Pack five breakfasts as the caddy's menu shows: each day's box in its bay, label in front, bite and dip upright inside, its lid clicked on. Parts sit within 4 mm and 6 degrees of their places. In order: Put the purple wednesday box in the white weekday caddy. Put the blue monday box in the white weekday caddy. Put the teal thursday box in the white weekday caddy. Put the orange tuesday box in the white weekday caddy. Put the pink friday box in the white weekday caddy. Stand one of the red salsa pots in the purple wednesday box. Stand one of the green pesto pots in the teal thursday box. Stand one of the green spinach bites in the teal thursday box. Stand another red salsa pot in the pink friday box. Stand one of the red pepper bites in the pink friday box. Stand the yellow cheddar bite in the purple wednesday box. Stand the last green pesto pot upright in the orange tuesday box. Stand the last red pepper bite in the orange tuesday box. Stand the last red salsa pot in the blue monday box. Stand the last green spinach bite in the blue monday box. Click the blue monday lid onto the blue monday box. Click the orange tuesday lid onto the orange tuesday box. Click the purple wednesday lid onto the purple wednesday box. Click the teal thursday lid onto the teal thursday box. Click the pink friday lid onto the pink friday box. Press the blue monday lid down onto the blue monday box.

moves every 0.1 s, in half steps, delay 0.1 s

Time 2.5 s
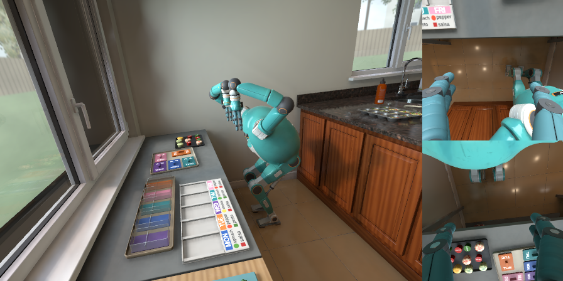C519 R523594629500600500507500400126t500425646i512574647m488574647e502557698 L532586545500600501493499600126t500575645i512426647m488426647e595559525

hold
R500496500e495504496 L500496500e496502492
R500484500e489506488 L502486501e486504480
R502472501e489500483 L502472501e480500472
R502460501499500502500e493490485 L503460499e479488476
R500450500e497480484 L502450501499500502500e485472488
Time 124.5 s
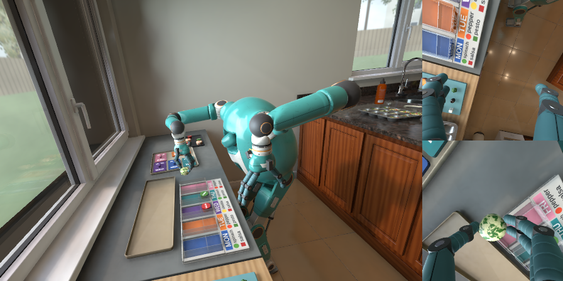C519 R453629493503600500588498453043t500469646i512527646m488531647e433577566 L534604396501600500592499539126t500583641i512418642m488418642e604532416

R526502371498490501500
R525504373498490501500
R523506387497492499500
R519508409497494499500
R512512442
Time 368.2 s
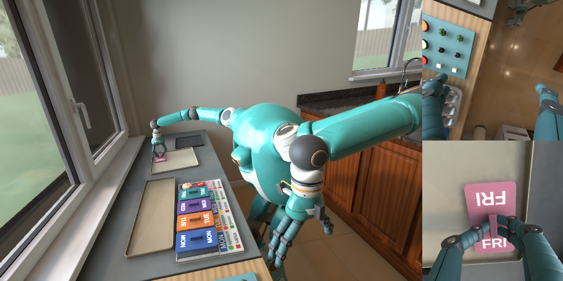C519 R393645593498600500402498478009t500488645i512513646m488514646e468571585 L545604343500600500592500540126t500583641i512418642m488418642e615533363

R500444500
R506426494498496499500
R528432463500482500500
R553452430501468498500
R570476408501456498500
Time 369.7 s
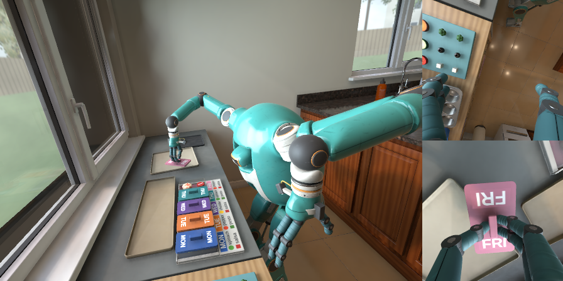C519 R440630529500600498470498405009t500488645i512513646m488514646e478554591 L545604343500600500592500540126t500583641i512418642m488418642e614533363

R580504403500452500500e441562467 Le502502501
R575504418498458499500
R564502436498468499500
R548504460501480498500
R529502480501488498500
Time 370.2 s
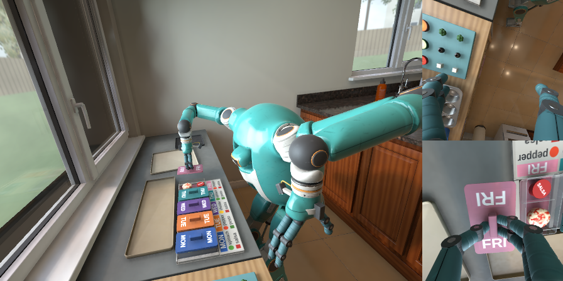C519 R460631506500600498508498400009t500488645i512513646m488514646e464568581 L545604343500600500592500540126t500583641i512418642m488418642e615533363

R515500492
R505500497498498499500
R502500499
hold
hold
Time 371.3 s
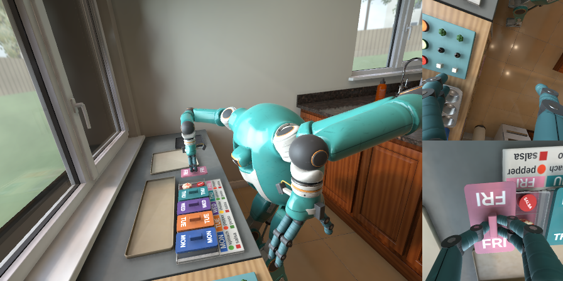C519 R463631498501600498512498401009t500488645i512513646m488514646e458574574 L545604343500600500592500540126t500583641i512418642m488418642e615533363

R495500421500502500500
R495502421500504500500
R495508434
R498514451
R499518475498500501500
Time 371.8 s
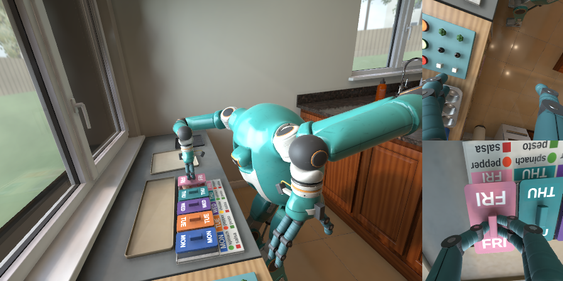C519 R461633480501600499510499400009t500488645i512513646m488514646e447584554 L545604343500600500592500540126t500583641i512418642m488418642e615533363

R499518491
R500516500
R499514502
R500510500
hold
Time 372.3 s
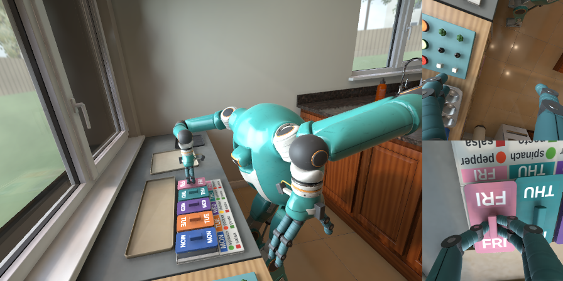C519 R461636478500600498510498401009t500487645i512513646m488513646e448585553 L545604343500600500592500540126t500583641i512418642m488418642e615533363

hold
R499514502
R499520502
R499526502
R500530500
hold
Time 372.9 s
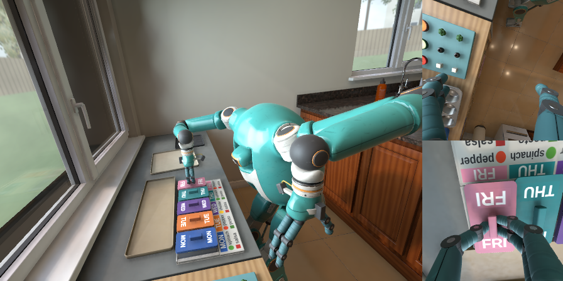C519 R461636478499600497510497401009t500487644i512513645m488513645e448586553 L546604343500600500592500540126t500583641i512418642m488418642e615533363

R499530502
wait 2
R499520502
R501510502
R501502502
R499496502
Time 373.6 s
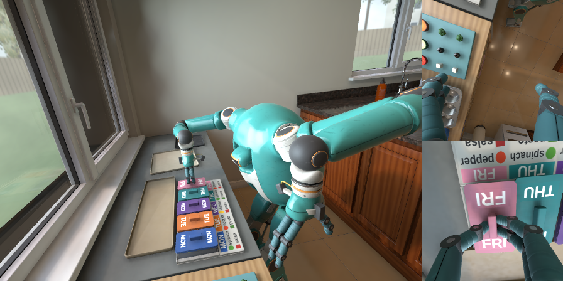C519 R461636478500600498510498400009t500487644i512513646m488513645e447586553 L545604343500600500592499540126t500583641i512418642m488418642e615533363

R499492502
hold
hold
R500498500
hold
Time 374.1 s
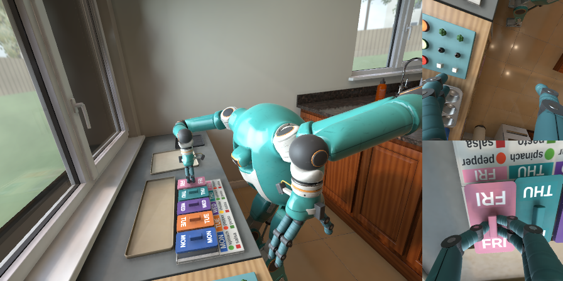C519 R461635479500600498510498400009t500487645i512513646m488513646e447585553 L545604343500600500592500540126t500583641i512418642m488418642e615533363

hold
hold
R501490504
R497482516
R490484545500498500500
R485492575
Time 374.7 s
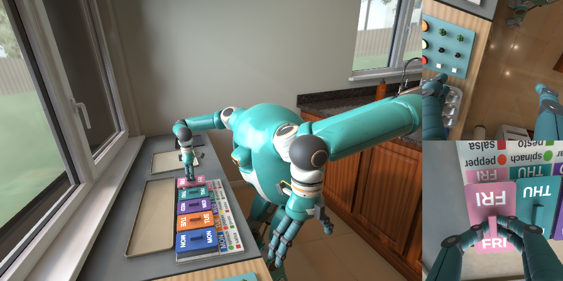C519 R461632481500600498510498401009t500487645i512513646m488513646e449582558 L545604343500600500592500540126t500583641i512418642m488418642e615533363

R494498588500496500500
R510502585
R515502559502498501500
R515500532
R510500514
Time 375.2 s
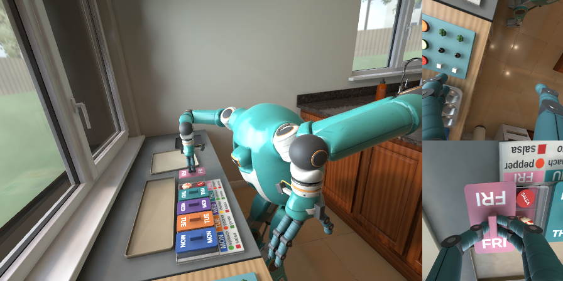C519 R462631501500600498512498401009t500487645i512513646m488513646e460573578 L545604343500600500592500540126t500583641i512418642m488418642e615533363

R506502506501500498500
hold
hold
hold
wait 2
R499500489
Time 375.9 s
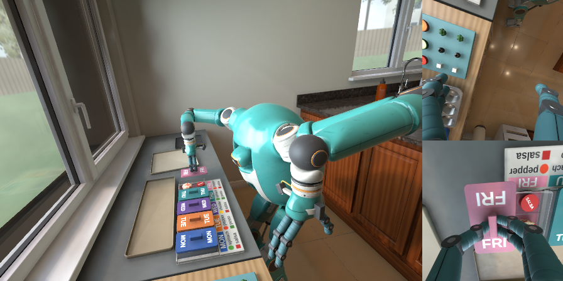C519 R463632502500600498512498401009t500487645i512513646m488513646e461572578 L545604343500600500592500540126t500583641i512418642m488418642e615533363

R497500476
R495500455
R497500436500502500500
R496500425e455530421
R494500425498504501500
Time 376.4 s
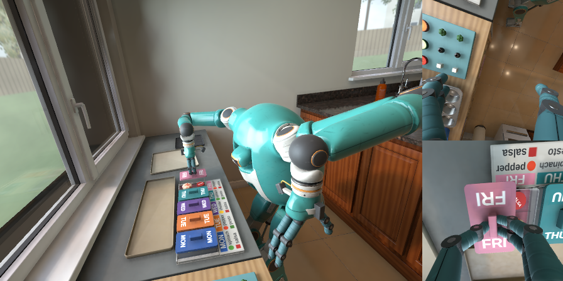C519 R462632491501600498512498401009t500487645i512513646m488513646e451580564 L545604343500600500592500540126t500583641i512418642m488418642e615533363

R496506438
R499516456
R499518477500500500500
R500516494
R500514500
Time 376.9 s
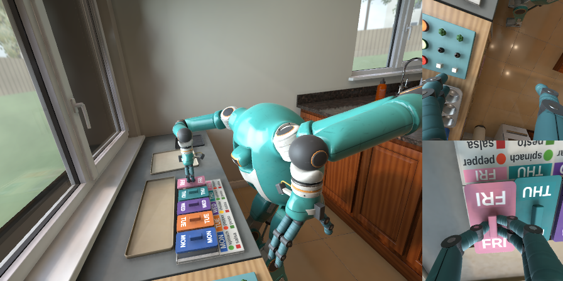C519 R461635478500600498510498401009t500487645i512513646m488513646e448585553 L545604343500600500592499540126t500583641i512418642m488418642e615533363

R499514502
hold
hold
hold
R500514500
R500518500
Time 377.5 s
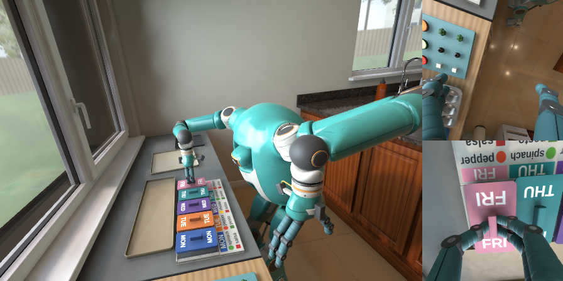C519 R461636478500600497510498401009t500487645i512513646m488513646e448585553 L545604343500600500592500540126t500583641i512418642m488418642e615533363

R499524502
R499530502
R499534502
R499538502
hold
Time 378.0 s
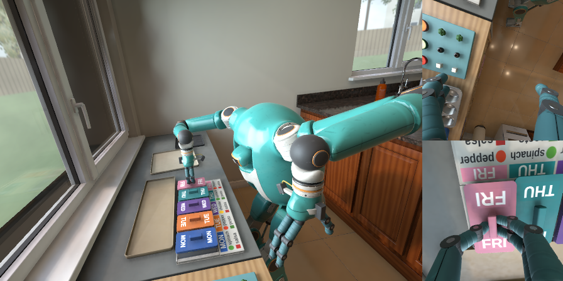C519 R461636478499600497510497401009t500487644i512512645m488513645e448586553 L546604343500600500592500540126t500583641i512418642m488418642e615533363

R499538502
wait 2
R499530502
R499524502
R499514502
R499504502
R499498502
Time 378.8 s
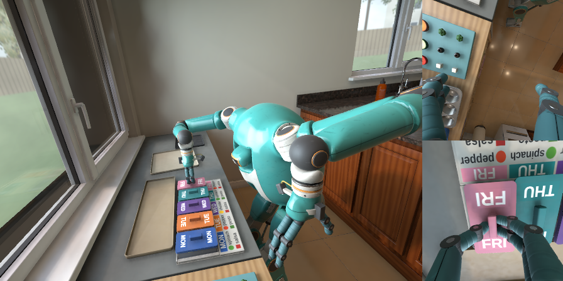C519 R461636478500600498510498401009t500487644i512513645m488513645e448585553 L545604343500600500592500540126t500583641i512418642m488418642e615533363

R499494502
R500494500
R500494500
hold
hold
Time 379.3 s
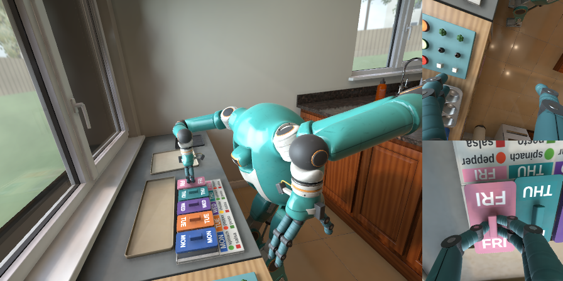C519 R461634478500600498510498401009t500487645i512513646m488514646e448585553 L545604343500600500592500540126t500583641i512418642m488418642e615533363

hold
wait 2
R499490504
R497482516
R492484546500498500500
R489492576
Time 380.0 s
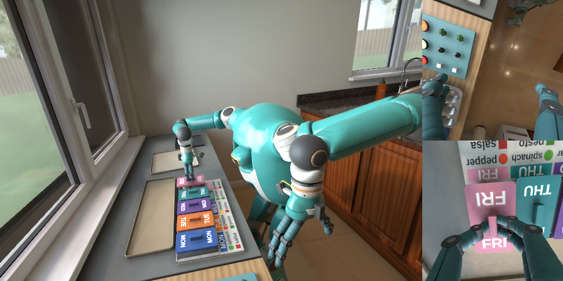C519 R460632483500600498511498401009t500487645i512513646m488514646e449582558 L545604343500600500592500540126t500583641i512418642m488418642e615533363

R495498591500498500500
R509502586500496500500
R515502559
R515500532
R510500514502500499500
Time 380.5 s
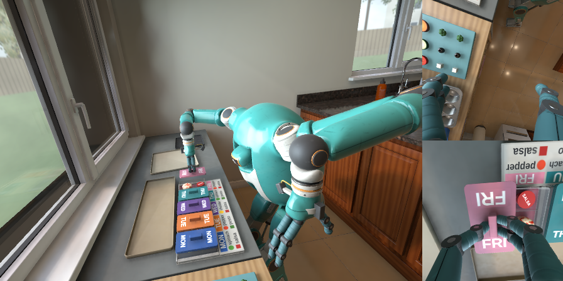C519 R462631502500600497513497401009t500487645i512513646m488514646e461572578 L545604343500600500592500540126t500583641i512418642m488418642e615533363

R506502506
hold
hold
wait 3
R499500489
R499500475
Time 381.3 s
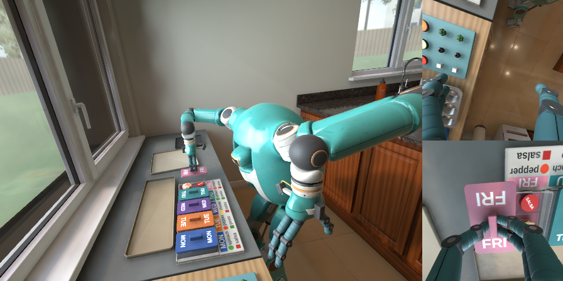C519 R463631502500600498513498401009t500487645i512513646m488514646e460573578 L545604343500600500592500540126t500583641i512418642m488418642e615533363

R498500453499502502500
R495500434
R496500425498502499500
R496500424498502499500
R497506436500502500500
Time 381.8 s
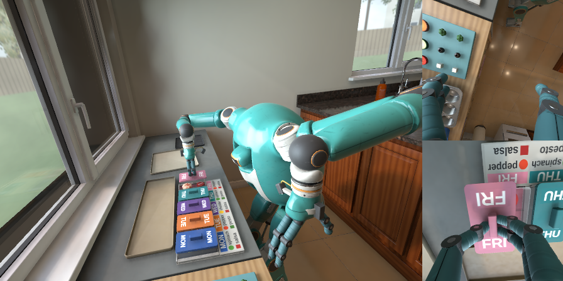C519 R462632486500600497511497401009t500487645i512513646m488514646e450582559 L545604343500600500592500540126t500583641i512418642m488418642e615533363

R498514453500502500500
R499518477
R500516494
R500516500
R500514500
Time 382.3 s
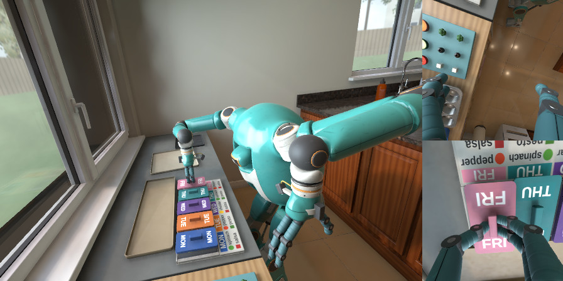C519 R461635478500600498510498401009t500487645i512513646m488514646e448586553 L545604343500600500592500540126t500583641i512418642m488418642e615533363

hold
hold
hold
R500514500
R500518500
R500524500
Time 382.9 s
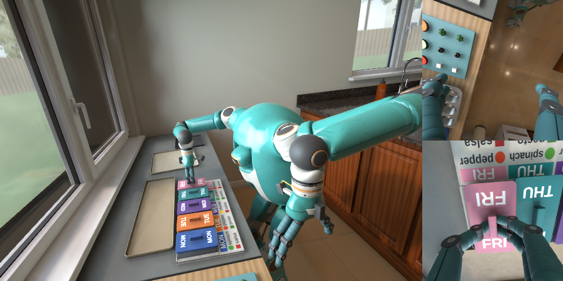C519 R461636478500600497510497401009t500487644i512513646m488513646e448586553 L545604343500600500592500540126t500583641i512418642m488418642e615533363

R500528500
R499534502
R499538502
hold
hold
R499530502
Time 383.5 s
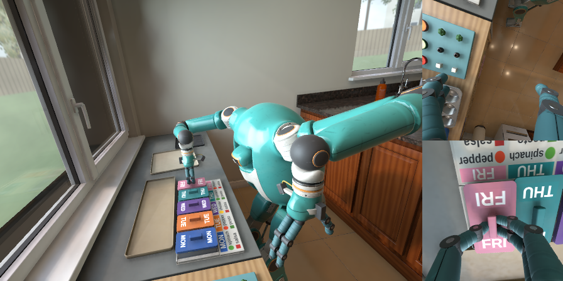C519 R461636478499600497510497401009t500487644i512512645m488513645e448587553 L546604343500600500592500540126t500583641i512418642m488418642e614533363

R499524502
R501514502
R501504502
R499498502
R500494500
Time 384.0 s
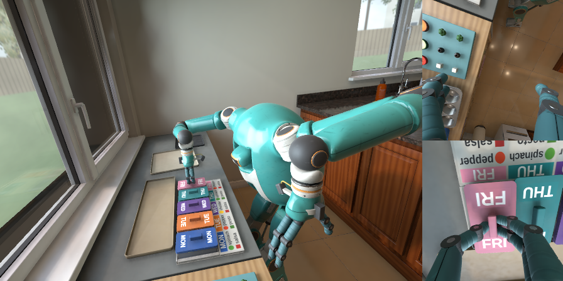C519 R461636478500600498510498401009t500487645i512513646m488513646e448586553 L545604343500600500592500540126t500583641i512418642m488418642e615533363

R500494500
R500496500
hold
R500498500
hold
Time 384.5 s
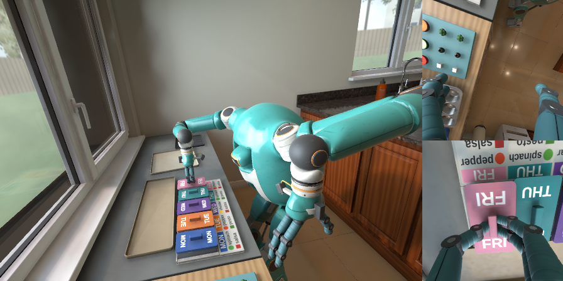C519 R461635478500600497510497401009t500487645i512513646m488514646e448586553 L545604343500600500592500540126t500583641i512418642m488418642e615533363

hold
hold
R500490506
R497482516e503478518
R490484547500498500500
R485492577
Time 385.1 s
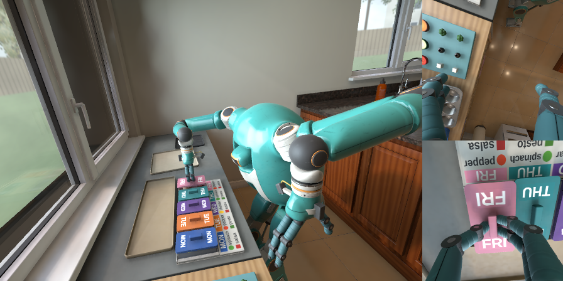C519 R461632481500600497510497401009t500487645i512513646m488514646e449582558 L545604343500600500592500540126t500583641i512418642m488418642e615533363

R495498591500496500500
R509500586
R517502562
R517502534
R510502514
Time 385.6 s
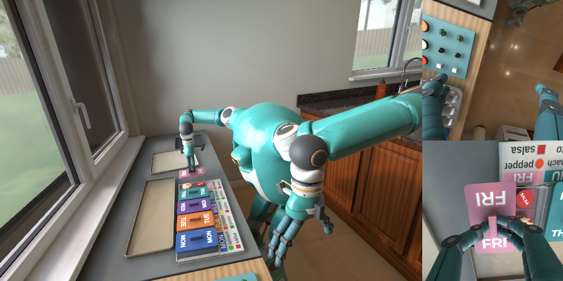C519 R462631501500600497513497401009t500487645i512513646m488514646e461572578 L545604343500600500592500540126t500583641i512418642m488418642e615533363

R505502506
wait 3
R500500500
hold
hold
R499500489
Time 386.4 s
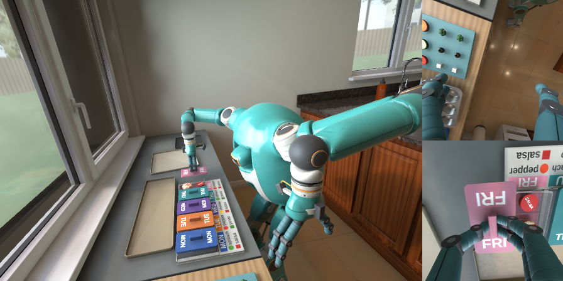C519 R463632502500600497512497401009t500487645i512513646m488514646e462572579 L545604343500600500592500540126t500583641i512418642m488418642e615533363

R499500475
R497500455
R496500438
R496500425502502501500
R496500425
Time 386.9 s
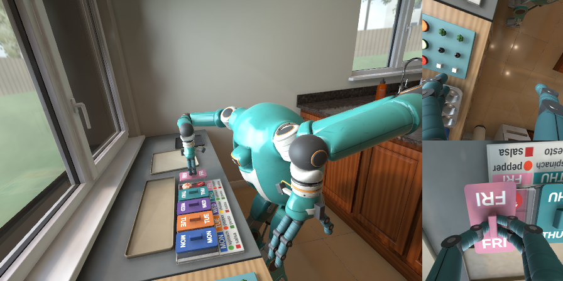C519 R462632489500600498512498401009t500487645i512513646m488514646e452580564 L545604343500600500592500540126t500583641i512418642m488418642e615533363

R496506438500502500500
R499512456
R501516477
R500516494
R500516500
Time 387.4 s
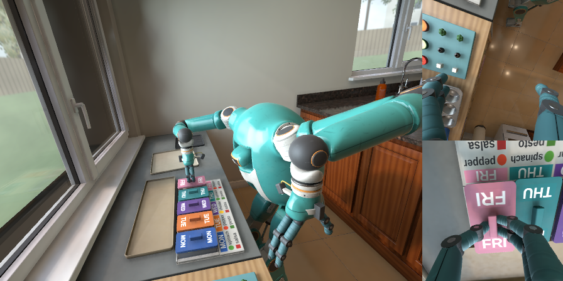C519 R461635479500600498511498401009t500487645i512513646m488514646e448586553 L545604343500600500592500540126t500583641i512418642m488418642e615533363

R500514500
hold
hold
hold
R499508502
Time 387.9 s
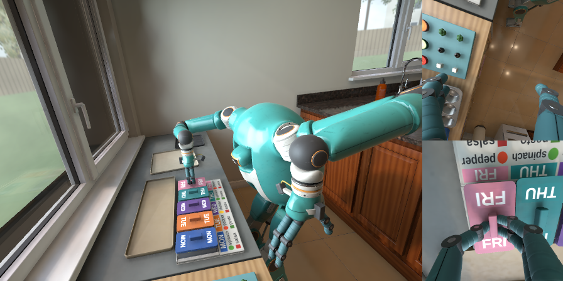C519 R461636479500600498511498401009t500488644i512513646m488514646e448587553 L545604343500600500592500540126t500583641i512418642m488418642e615533363

R500514500i500486494m500488495
R500518500
R500524500
R500530500i500487495
R500534500
R499534502
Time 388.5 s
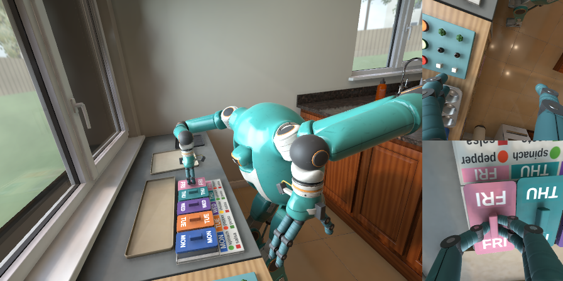C519 R461637479499600499511499401009t500489643i512514646m488515646e448587553 L546604343500600500592500540126t500583641i512418642m488418642e615532363

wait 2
R500528500
R500520500
R500512500
R499504502
R499498502
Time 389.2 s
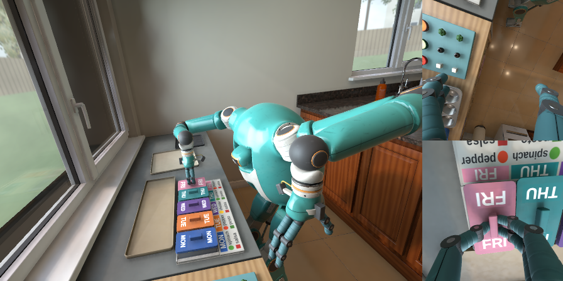C519 R461637479500600499511499401009t500488644i512514646m488514646e448587553 L545604343500600500592500540126t500583641i512418642m488418642e615533363

R500494500
R500494500
R500496500
R500498500
hold
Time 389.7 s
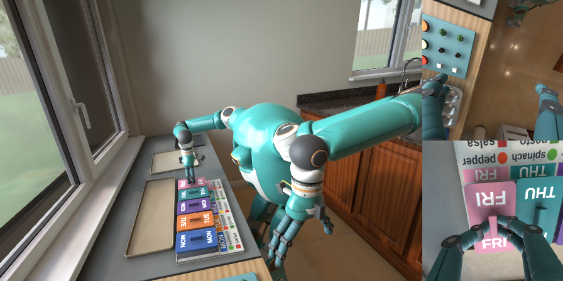C519 R461636479500600498511498401009t500488644i512513646m488514646e448586553 L545604343500600500592500540126t500583641i512418642m488418642e615533363

hold
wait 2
R499488502m500489496
R498476512
R491478543
R485488575500498500500
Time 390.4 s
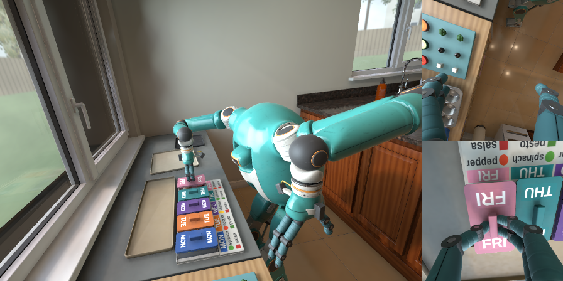C519 R460632483500600498511498401009t500488644i512513646m488514646e449583558 L545604342500600500592500540126t500583641i512418642m488418642e615533363

R495496591e547452600
R509500588500496500500
R515500561
R515500532
R510502514
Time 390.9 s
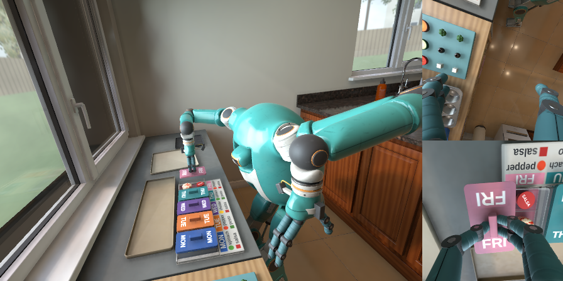C519 R462631501500600497513497401009t500488644i512513646m488514646e461572578 L545604343500600500592500540126t500583641i512418642m488418642e615533363

R506502506t500515493i500488496
hold
hold
hold
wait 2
R499500489
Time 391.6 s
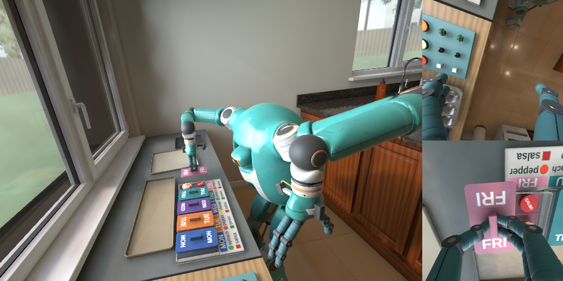C519 R463631502500600498513498401009t500488644i512514647m488514646e461572579 L545604343500600500592500540126t500583641i512418642m488418642e615533363

R499500475
R497500455501502498500
R497500436501504498500
R496500425
R496500424500502500500
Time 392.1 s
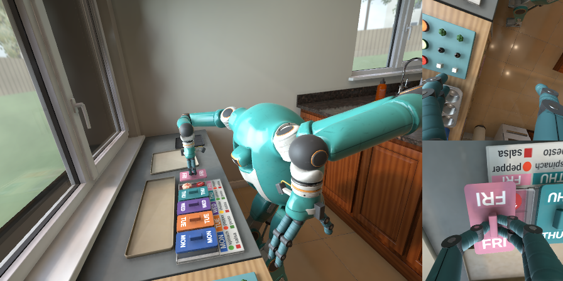C519 R462631489501600498511498401009t500488644i512514647m488514646e452580564 L545604343500600500592500540126t500583641i512418642m488418642e615533363

R498506437500504500500
R499514456
R499518477
R500516494
R500516500
